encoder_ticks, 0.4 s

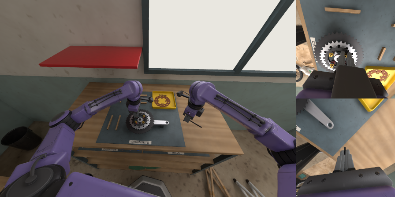R joints 79 41 108 108 -48 -129 -131, 470 -129 124, 0 0 -100, 89 -45 0, 4. L joints 61 44 122 112 -53 -137 -155, 463 167 85, 0 0 -100, 100 6 0, 9. Torso joints 731. Base. Head 13 46. Camera 129 18 599, 68 15 -72, 22 -98 0
2946,2509,3279,3273,1497,577,554,4,2741,2548,3441,3318,1440,486,279,9,731,0,0,2048,2191,2569

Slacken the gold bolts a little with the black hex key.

2947,2509,3279,3273,1497,577,554,0,2741,2549,3441,3319,1440,487,279,24,731,0,0,2048,2190,2570
